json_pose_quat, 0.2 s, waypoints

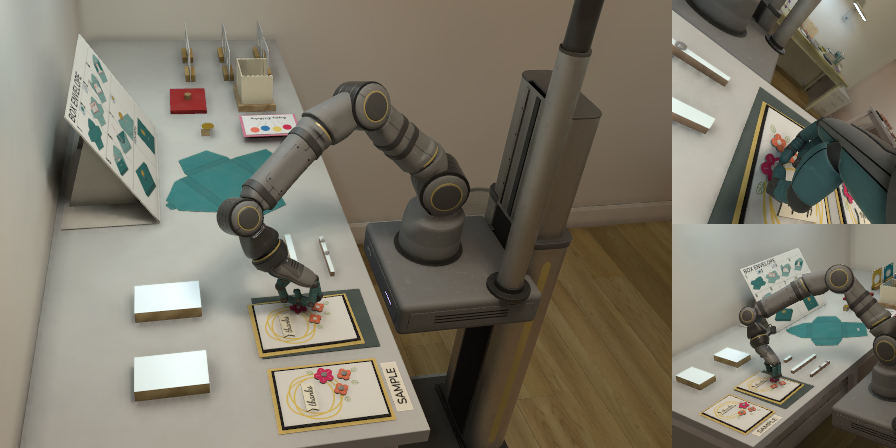R 382 203 15, 0 0 -100, -93 37 0, 0, tips 15 30 90, 15 48 92, 5 36 59. Base. Camera 587 1155 900, -22 -79 -58, -97 21 7
{"arm": {"position": [0.382, 0.203, 0.015], "rotation": [0.000, -0.562, 0.827, 0.002], "gripper": 0.000, "thumb": [0.015, 0.030, 0.090], "index": [0.015, 0.048, 0.092], "middle": [0.005, 0.036, 0.059]}, "base": [0.000, 0.000, 0.000]}

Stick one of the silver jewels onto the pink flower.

{"arm": {"position": [0.382, 0.204, 0.008], "rotation": [-0.002, -0.561, 0.828, 0.000], "thumb": [0.015, 0.028, 0.091], "index": [0.015, 0.049, 0.092], "middle": [0.005, 0.036, 0.060]}}
